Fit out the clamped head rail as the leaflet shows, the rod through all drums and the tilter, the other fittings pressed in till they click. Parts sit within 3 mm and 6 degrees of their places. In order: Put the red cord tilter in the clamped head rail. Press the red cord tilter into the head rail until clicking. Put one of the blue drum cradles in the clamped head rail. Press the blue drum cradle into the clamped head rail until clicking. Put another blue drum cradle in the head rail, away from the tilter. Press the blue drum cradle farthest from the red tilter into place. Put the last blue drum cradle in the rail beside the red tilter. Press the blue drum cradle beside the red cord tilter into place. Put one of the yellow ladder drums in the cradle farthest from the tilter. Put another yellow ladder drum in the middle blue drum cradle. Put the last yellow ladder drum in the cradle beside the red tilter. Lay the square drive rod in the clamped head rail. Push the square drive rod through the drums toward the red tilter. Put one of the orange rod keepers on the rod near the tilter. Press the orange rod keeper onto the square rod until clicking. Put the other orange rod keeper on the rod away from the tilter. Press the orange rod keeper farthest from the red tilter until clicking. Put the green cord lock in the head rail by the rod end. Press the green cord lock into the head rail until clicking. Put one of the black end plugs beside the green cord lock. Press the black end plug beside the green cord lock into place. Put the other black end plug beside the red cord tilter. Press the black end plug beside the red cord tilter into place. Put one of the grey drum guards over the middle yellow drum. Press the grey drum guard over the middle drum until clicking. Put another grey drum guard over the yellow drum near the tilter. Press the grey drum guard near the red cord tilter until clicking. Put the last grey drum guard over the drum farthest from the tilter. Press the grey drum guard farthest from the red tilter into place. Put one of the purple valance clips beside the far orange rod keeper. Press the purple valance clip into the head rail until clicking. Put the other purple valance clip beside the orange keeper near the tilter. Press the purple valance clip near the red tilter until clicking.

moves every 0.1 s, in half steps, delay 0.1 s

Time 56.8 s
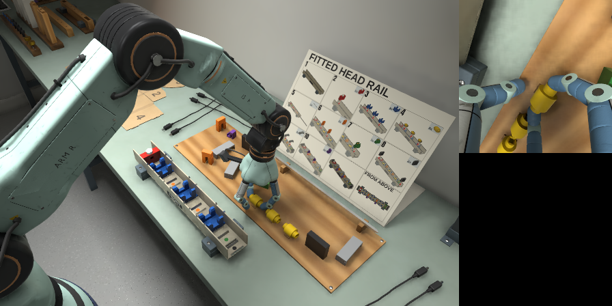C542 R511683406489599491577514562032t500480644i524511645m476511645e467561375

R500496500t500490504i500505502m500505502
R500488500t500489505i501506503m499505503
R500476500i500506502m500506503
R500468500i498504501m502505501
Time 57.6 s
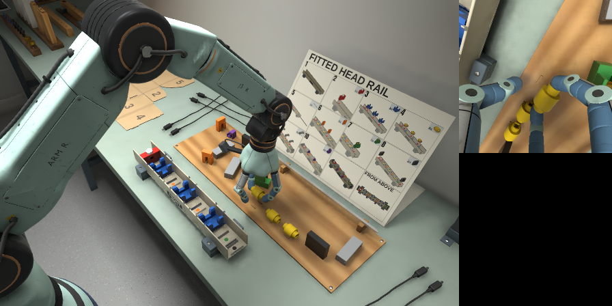C542 R512675406489599491577514562042t500474646i525516648m475516648e464557373

Ri496498499m504498499
Ri496498498
R495486497m504497498
R487462490i495498498m504497498
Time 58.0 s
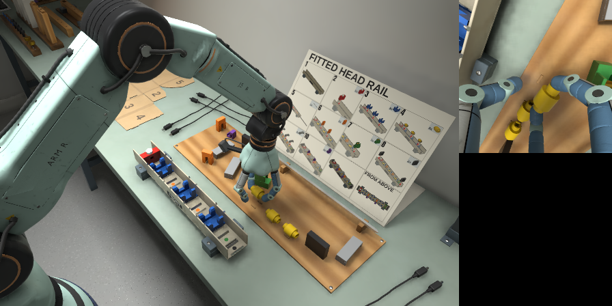C542 R511674405489599491577514562040t500474647i524515647m476515648e463556373

R465452477i496498499m504497498
R434462458498502501500i496498499
R413478445
R405492438500500503500
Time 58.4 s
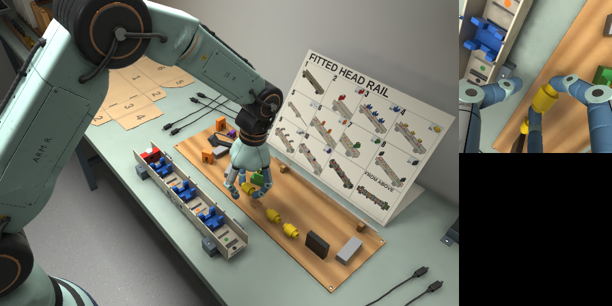C542 R503666400489599491577515562038t500474647i524514647m476513647e457547368

R414502444498500504500m505500499
R432510455i495499499
R456512472
R483506488
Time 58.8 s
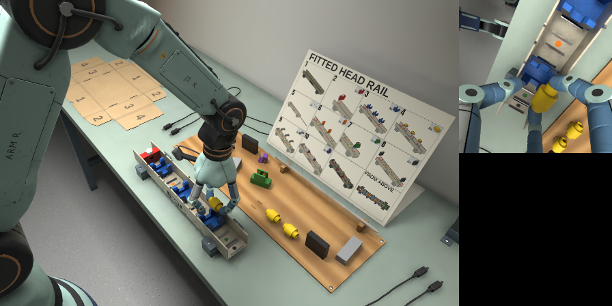C542 R485666388488599490577516562039t500474647i524513647m476513647e447538362

Ri494499498m506500498
R501500502
hold
hold
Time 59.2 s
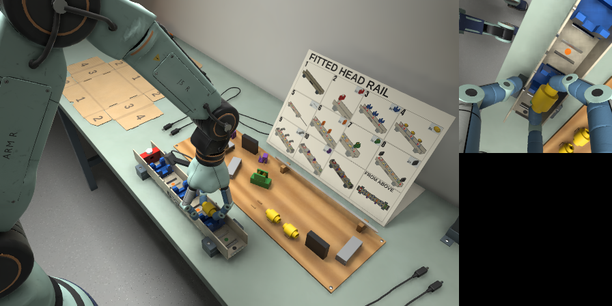C542 R483667386487599490577516562039t500474647i524513647m476513647e446537362

R500500500i494499498
R500502500m507499498
R503506503i493499498
R503514503
R501524502
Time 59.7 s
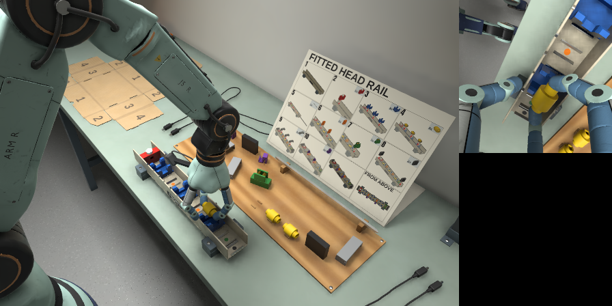C542 R483668387487599490577516562038t500474647i524513646m476513647e446538362

R500530500
R500530500m508499498
R500524500
R500518500
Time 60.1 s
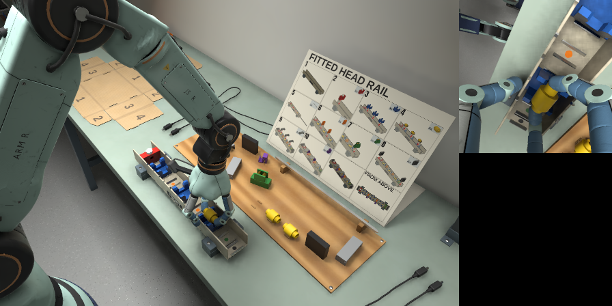C542 R483674387487599490577517562038t500474647i524513646m476513647e450541365

R500512500
Ri492499498
Rm508500498
Ri492500499
Rm509500499
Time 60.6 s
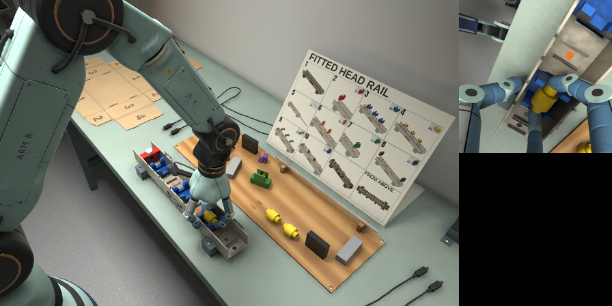C542 R483676387487599490577516562038t500474647i524513646m476513646e451542366

Rt500489500i502506499m498506499
Ri504507499m497507499
Ri506508499m495508499
Ri506506500m495506500
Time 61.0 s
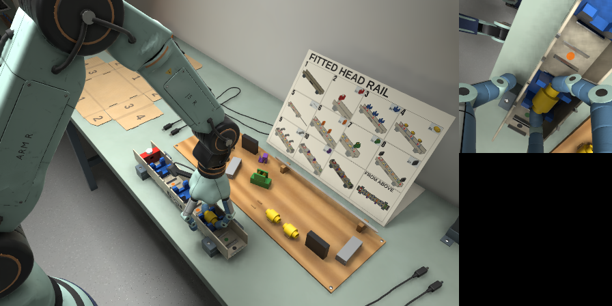C542 R483676387487599490577516562053t500463647i527518646m473518646e451542366

Ri505503500m496504500
Ri503499501m496501500
Rm497498501
hold
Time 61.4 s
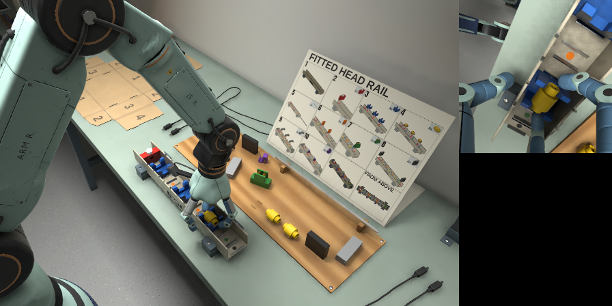C542 R483676387487599490577516562060t500463647i532520646m469521646e451542366

Ri500499500
Rm500499500
hold
R500488500t500504499i495497499m505497499
R500468500t500517495i480488492m521488492
R508452501t500506499i493495498m508495498
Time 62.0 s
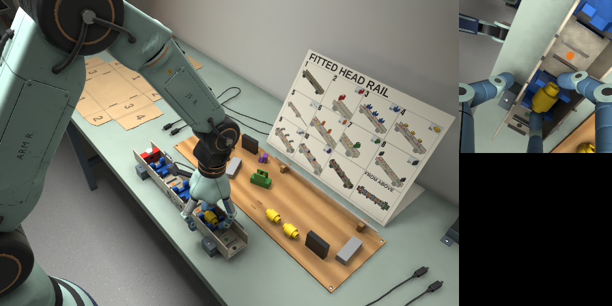C542 R483675387487599490577516562058t500463646i531519646m468519647e451542365

R525444505t500518494i479487491m522487491
R552454509t500493503i509505504m491505504
R580472512
R596490516502498499500
